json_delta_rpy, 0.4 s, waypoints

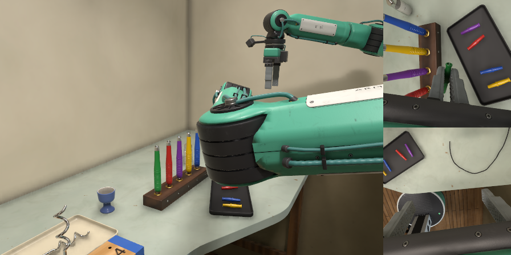R 561 -423 1145, 0 0 -100, 0 -100 0, 110. L 662 -163 961, 36 -41 -84, -83 25 -49, 10. Camera 356 640 1239, 43 -87 -24, -90 -44 1

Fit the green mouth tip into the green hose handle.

{"right": {"position": {"x": -0.4, "y": -1.3, "z": 0.4}, "rotation": {"roll": 0.0, "pitch": -0.1, "yaw": 0.0}}, "left": {"position": {"x": 36.0, "y": 39.7, "z": 40.0}, "rotation": {"roll": -30.7, "pitch": -2.9, "yaw": 30.2}, "grip": 0.00}}
